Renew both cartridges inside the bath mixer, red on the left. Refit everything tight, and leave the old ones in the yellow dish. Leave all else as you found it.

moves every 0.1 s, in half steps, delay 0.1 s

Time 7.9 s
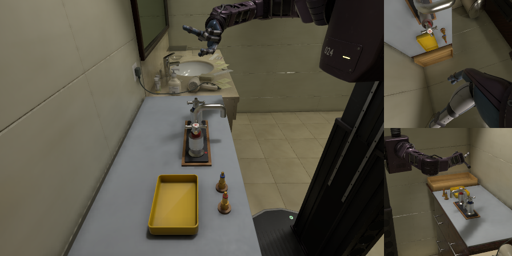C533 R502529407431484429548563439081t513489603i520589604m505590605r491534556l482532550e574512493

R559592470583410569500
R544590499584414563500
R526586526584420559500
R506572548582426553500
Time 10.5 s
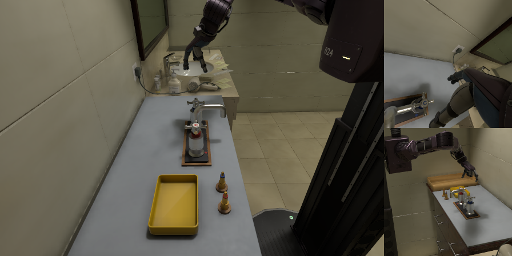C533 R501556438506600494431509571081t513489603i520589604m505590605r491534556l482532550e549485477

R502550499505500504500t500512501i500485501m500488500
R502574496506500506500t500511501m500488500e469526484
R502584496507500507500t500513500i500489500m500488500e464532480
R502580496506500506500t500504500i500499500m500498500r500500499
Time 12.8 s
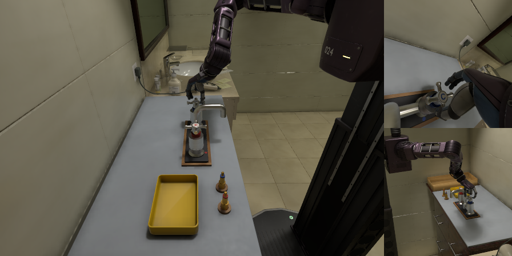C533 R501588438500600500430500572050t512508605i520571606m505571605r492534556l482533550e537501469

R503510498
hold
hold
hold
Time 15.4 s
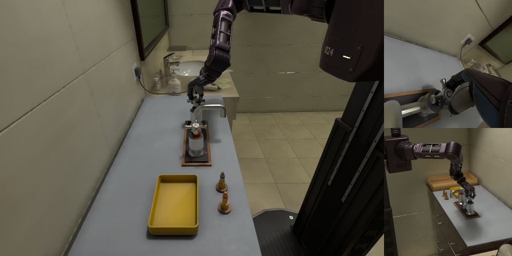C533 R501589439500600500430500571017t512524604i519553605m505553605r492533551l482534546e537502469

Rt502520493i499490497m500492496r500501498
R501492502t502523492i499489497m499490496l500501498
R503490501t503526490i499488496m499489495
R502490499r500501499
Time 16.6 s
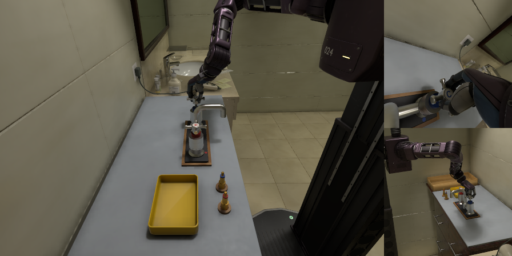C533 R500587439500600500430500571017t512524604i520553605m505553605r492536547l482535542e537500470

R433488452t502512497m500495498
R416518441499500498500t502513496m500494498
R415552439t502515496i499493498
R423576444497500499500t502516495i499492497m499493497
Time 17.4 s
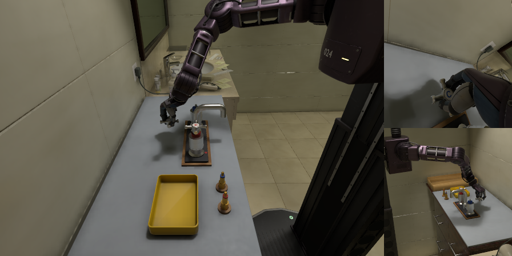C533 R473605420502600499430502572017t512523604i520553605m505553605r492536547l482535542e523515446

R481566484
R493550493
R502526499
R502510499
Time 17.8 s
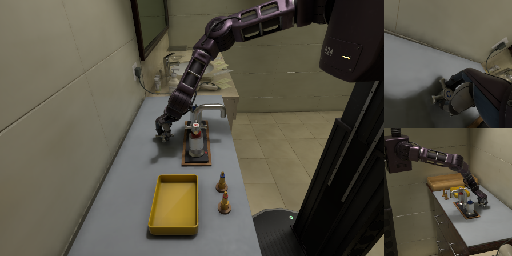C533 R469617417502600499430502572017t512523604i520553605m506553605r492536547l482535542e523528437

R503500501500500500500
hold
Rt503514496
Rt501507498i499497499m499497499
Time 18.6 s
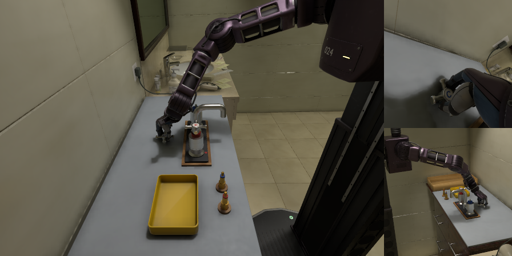C533 R469617417502600498431502572021t512521604i520555606m506555605r492536547l482535542e523529436

Rt500479500i500523499m500524499r500498505l501498504
R502482499501502502500t500483500i500519500m500519500r500499504l500499503
R502454499502502503500t501490500i500511500m500511500l500498504
R513430506502500503500m500502500r500500502l500500503
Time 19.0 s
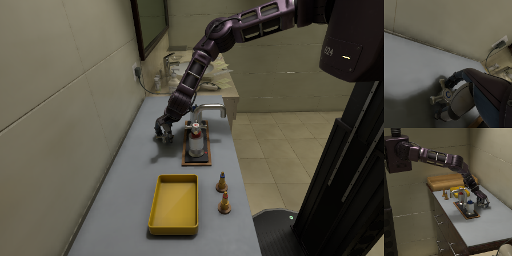C533 R469616418501600499432502573060t512503605i520576605m506576605r492534551l482534545e523529436

R536420520503494501500
R560424536503490501500l500500501
R576434547500486500500r500500502l500500501
R585442553500484500500l500500501
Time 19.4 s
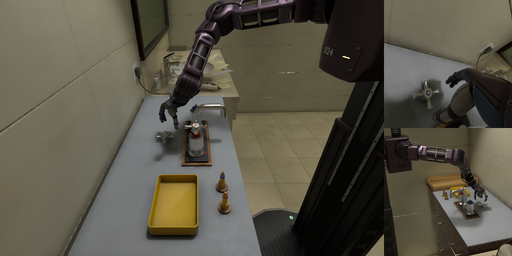C533 R477601422499600500429499570062t513502605i520577606m506577605r492534552l482534548e524517447

R588448554502484499500
R588454554502484499500r500500502l501499502
R588462554501484497500l501499501
R574490544499488498500
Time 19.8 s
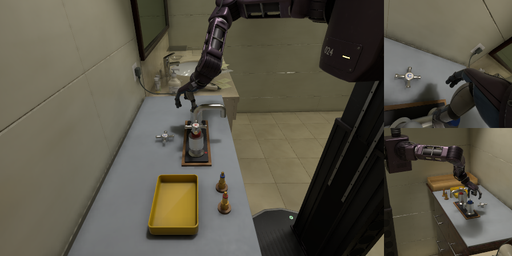C533 R491592432499600500422499563062t513502605i520577606m506577605r492534554l482533549e534508466

R544532525
R517556508e498528497
R503554501e487522487
R500534496e491518489
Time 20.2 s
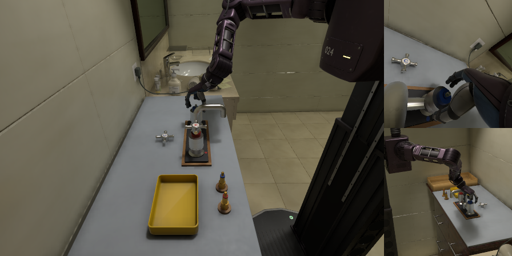C533 R501597438500600500419500559062t513502605i520577606m506577605r492534555l482533550e541510473

Re498510497
R503504498
hold
hold
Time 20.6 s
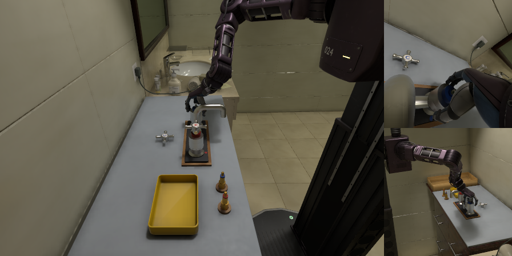C533 R501600438500600500419500559062t513502605i520577606m506577605r492534555l482533550e539512472

Rt500504500i500496500m500495500
hold
R500498500t500504500i500496500m500495500
Rt500504500i500496500m500495500
Rt500504500i500496500m500495500
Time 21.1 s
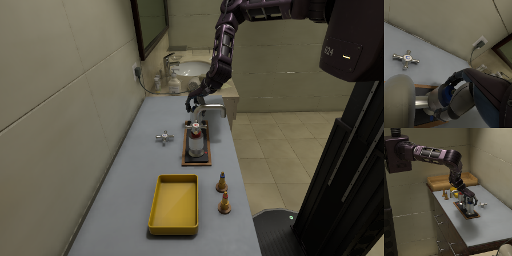C533 R501600438500600500419500559055t513505605i520573605m506572605r492534555l482533550e539512472

Rt500504500i500496500m500495500
Rt500504500i500495500m500495500
Rt500499500i500495500m499500500
Ri500495500m500501500
Rt500503500i500499500m500498500
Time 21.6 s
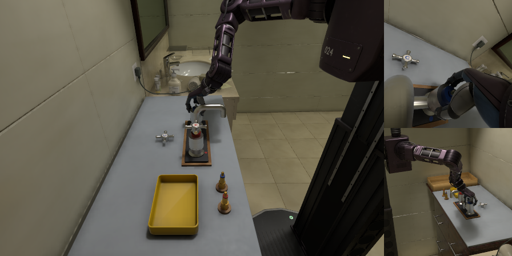C533 R501600438500600500419500559047t513508605i520567606m505568605r492534555l482533550e539512472

Rt500509499i499497499m500495499r500500499l500500499
Rt500513499i499495499m500493499r500500497l500500498
Ri499494499
R501492497t501513499i499493500m500492499l501500498
R501480497r500500498l501500498
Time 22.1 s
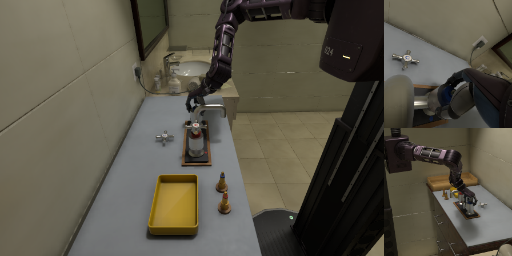C533 R501600438500600500419500559044t513510604i520567605m505567605r492534553l482533548e539512472

R502454499i499493499r500500498
R502426499m500493498r499500498l500500498
R496404505
R482402513r500500498l500500498e529444524
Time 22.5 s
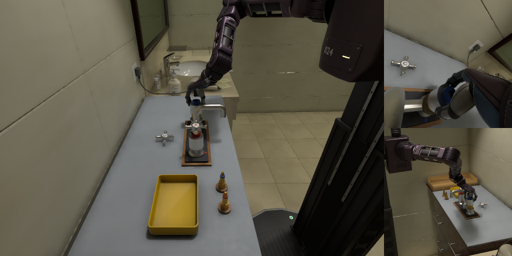C533 R501590438500600500419500559044t513509605i520566605m505566606r492534551l483533546e541508474

R457448536e522468517
R434506553e511512510
R426556562t500513498r500501498l500501499
R429578560
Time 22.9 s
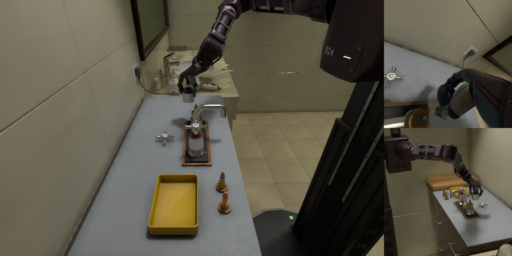C533 R493582444500600500419500559044t513509605i520566605m505566605r492534549l482533544e546502478

R435590554501498502500e486570485
R441592549e482574478
R451588542e477566470
R460576534
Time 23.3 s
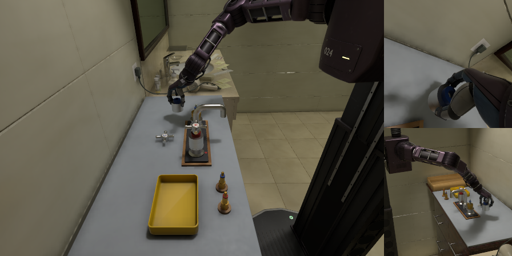C533 R478601457501600500419501558044t513509604i520566605m505566605r492535548l482534544e543514475

R476564522
R487548510
R498528501
hold
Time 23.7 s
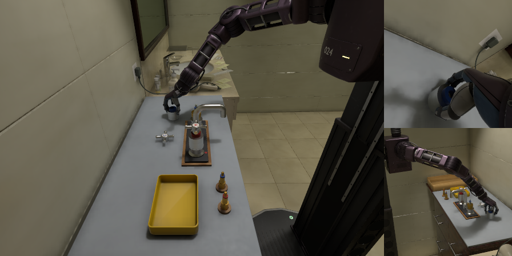C533 R474612461500600500419500558044t513509604i520566605m505566605r492535548l482534544e539522469

hold
hold
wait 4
R502500499500502500500t500507500i500497500m500497500
Rt500499500i500499500m500499500
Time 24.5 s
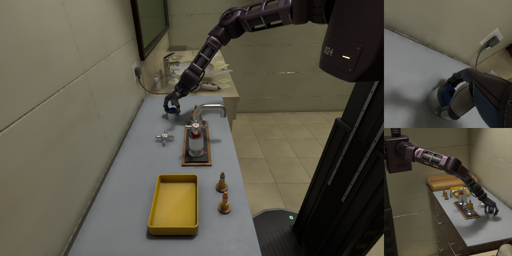C533 R474613461500600500419500558044t513509604i520566605m505566605r492535548l482534544e538523468

R502500499500502500500t500498500i500502500m500502500
R503494498500502500500t500496500i500504500m500504500
R503468498t500495500i500508500m500508500r500500501l500500501
R505436497500502500500t500497500r500498503l500499503
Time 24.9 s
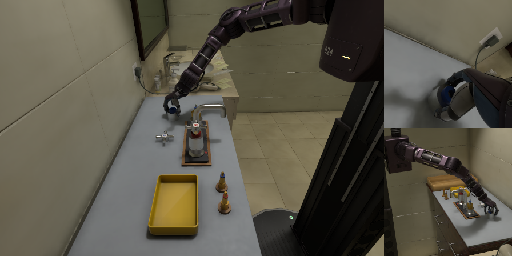C533 R474612461500600500420500560050t513506604i520569605m505569605r492535548l482534544e538523468

R520412483500508500500t500499500i500504500m500504500r500499505
R542408465500516500500t500501500l500499505
R563418447500522500500r500500502
R575430435502526499500r500500502
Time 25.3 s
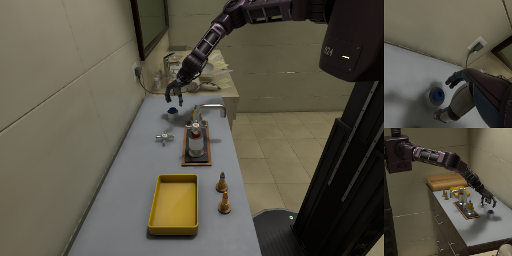C533 R479596457499600500424500565057t512504604i520574605m505574605r492534552l482533548e542515474

R582442428502530499500e498476501
R585452424499534498500r500500502e472452477
R579472430498550497500
R565488446501570497500e420412401
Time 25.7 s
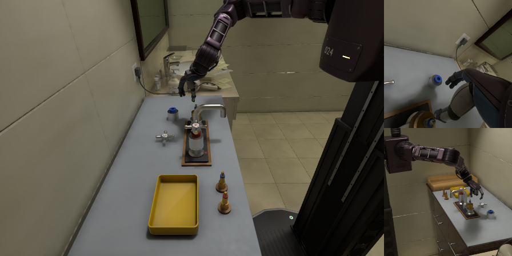C533 R495586443499600499439500580057t512505604i520574605m505574605r492533554l482533550e542509475

R538502470503590498500r500500501e424430389
R514508489503604498500e441456398
R503514498502612499500e458486420
R502516499500612500500e473516453
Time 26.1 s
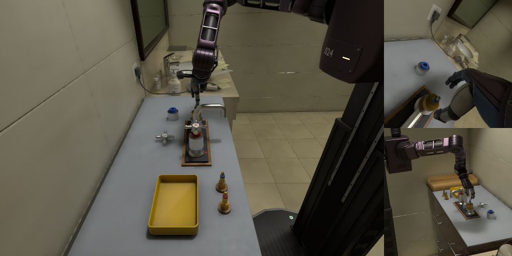C533 R501586438500600500496500600057t512505604i520574605m505574605r492533555l482533550e528496456

R502516499500612500500e483530473
R502516499500612500500e488530481
R501516497500608500500e487528480
R502516496500608500500e493526488
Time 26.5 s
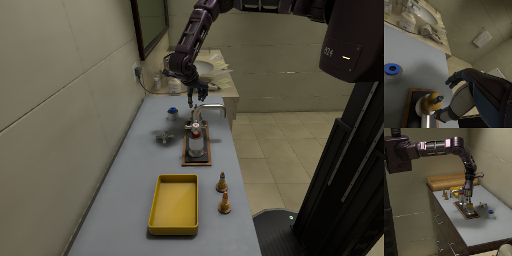C533 R501590439500600500566500575057t512505604i520574605m505574605r492533555l482533550e524499449

R502516496500610500500e497530499
R502516499500610500500e506534517
R502516499498610501500e515536535
R502516499498608501500e521532546
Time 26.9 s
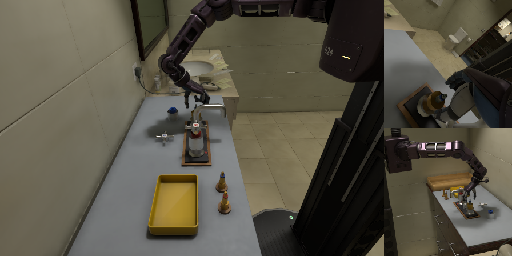C533 R501593438500600501599500510057t512505604i520574605m505574605r492533555l482533550e524505448

R502514499500608500500e532534560
R503516498500610500500e542534571
R503516498498610501500e554528579
R504516500499610503500e564526585
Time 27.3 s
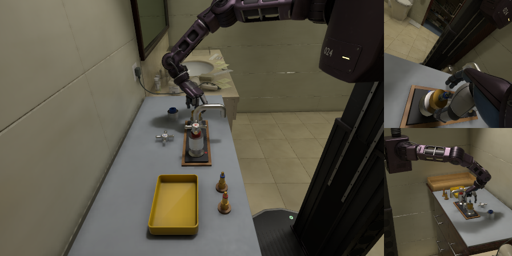C533 R501597438500600501580500440057t512505604i520574605m505574605r492533555l482533550e529512459

R503514498499608503500e573526584
R502514499498606501500
R502512499498598501500
R502510496499586503500
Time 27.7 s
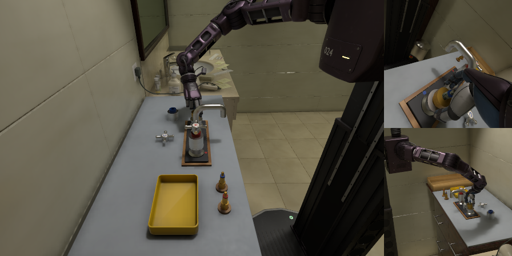C533 R501600438501600500519500402057t512505604i520574605m505574605r492533555l482533550e542516474

R502508496499568503500
R502504496499550503500
R501502497500526500500
R501500497500510500500
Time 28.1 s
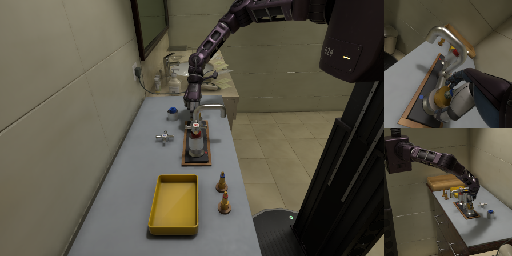C533 R501602438500600500476500403057t512505604i520574605m505574605r492533555l482533550e549514480

hold
hold
hold
R503500498501498502500t500506500i500495500m500495500
hold
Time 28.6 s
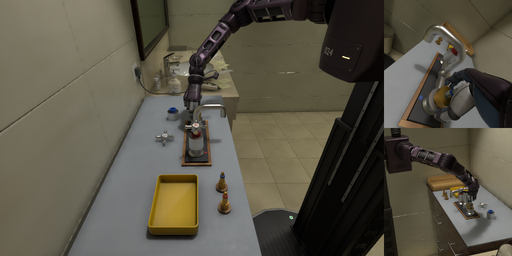C533 R501602438500600500474500403057t512505604i520574605m505574605r492533555l482533550e550514481

R502500499500496500500i500495500m500495500
R501498497t500505500i500495500m500495500
R501498497500496500500t500504500i500495500m500495500
R501498497500494500500t500504500i500495500m500495500
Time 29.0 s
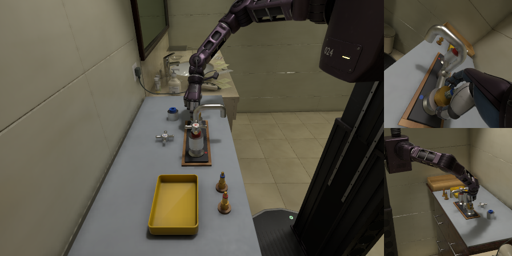C533 R501602438500600500476500403045t513511604i520568605m505568606r492533555l482533550e550514481

R502498499500494500500t500504500i500495500m500495500
R503500498500494500500t500504500i500495500m500495500
R502500499500486500500t500501500i500495500m500499500
R502500499500470500500t500505500i499497500m500496499
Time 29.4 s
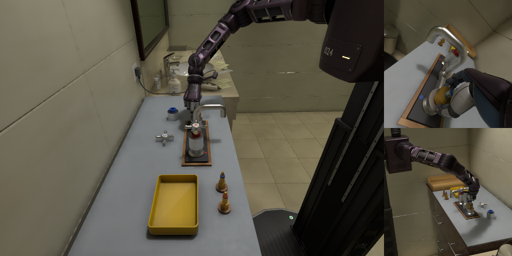C533 R501602438500600500480500402036t513514604i520562605m505563606r492533555l482533550e549515480

R502500499501436502500t502519496i499492498m500490497r500501498l501501499
R502500499501402502500t502532490i498485496m500484494r500500497l501500498
R501498497502382499500t503534487i498483495m500483493
R501498497502378499500t502535487i498481495m500481493r500500498l500500498
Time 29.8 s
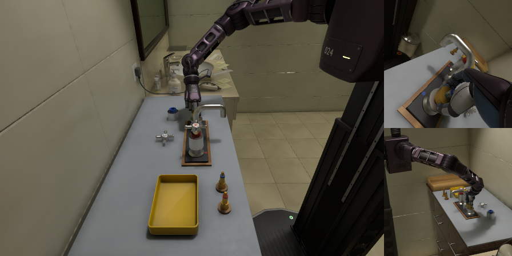C533 R501602438499600500519500402032t514517604i520561605m505562605r492534554l482533549e544517475

R501498497502378499500r500500498l500500498
R502500496500376500500m499481493r500500498e437496414
R502500496502376499500t502535486r500500498l500500498e438472407
R501498497503376501500e446458413
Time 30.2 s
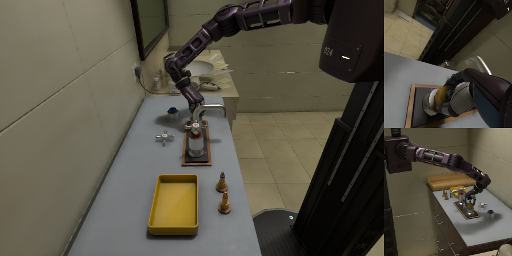C533 R501602438500600499585500447031t514516605i520560605m506561605r492533551l482533546e532520461

R501498497503378501500i498483495r499500498l500501498
R502498496500378500500
R502498496500376500500e480466460
R502498496500376500500t500535486m500483493r500501499l500501499
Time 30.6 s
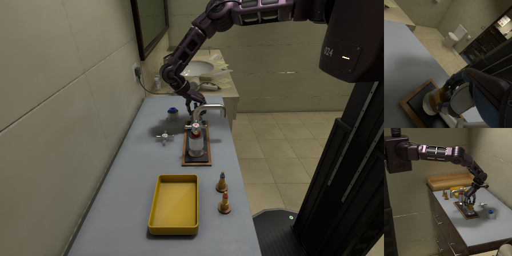C533 R501602438500600500599500517031t515517605i520560606m504561605r492533549l482533544e524513447

R502498496503376501500
R503498498501376502500
R503498498500376500500
R505500497500378500500t500535486r500501499
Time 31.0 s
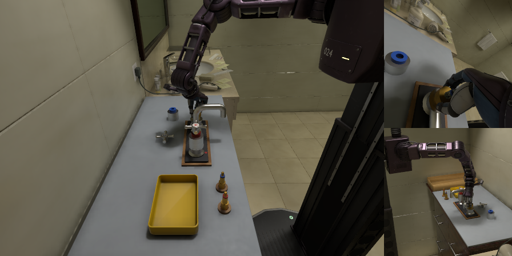C533 R501602438500600501544499590031t514517605i520560606m505561605r492534548l482535543e522506443

R505498497500378500500
R505498497498378501500
R505500497497378499500
R506500499498376501500
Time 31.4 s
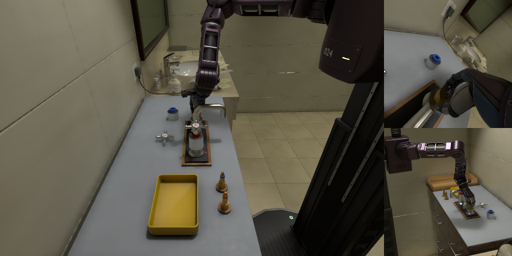C533 R500602438500600501464499593031t513517605i520560605m505561605r492535547l482535543e526505453

R506500499498376501500
R507500496497378499500
R507500496497396499500
R504498500498416501500e620570595
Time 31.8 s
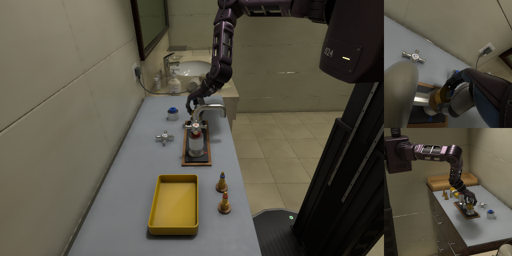C533 R501602438500600500411500546031t513517605i520560605m505561605r492535547l482535543e538507471

R504498502498430501500e607564575
R503498505498426501500e575532545
R503500501500412500500
R503500501498406501500
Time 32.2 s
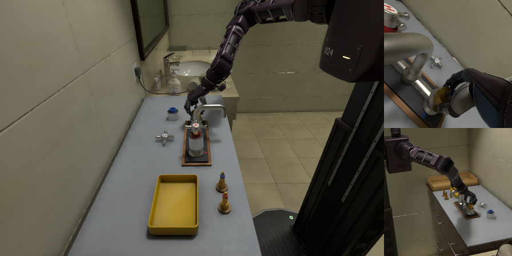C533 R501602438501600501401501485031t512517604i521560605m505561605r492535547l482535543e556516484

R501498502497434502500
hold
hold
hold
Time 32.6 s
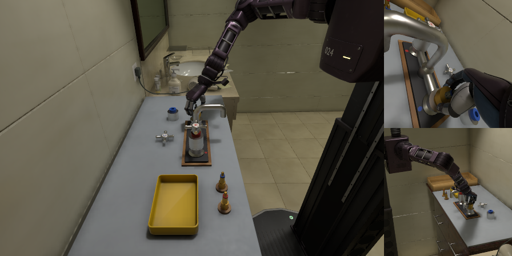C533 R501602438499600500417500444031t513517604i521560606m505561605r492535547l482535543e555511484

Rt501527491i498486496m500486495r500501499e508502505
R500498500500506500500t500509498i499495499m500495499r500501500
R502498499499518498500t500499500i500501500m500501500r500499500e520522509
R502500499499534498500t500497500i500503500m500503500r500499500
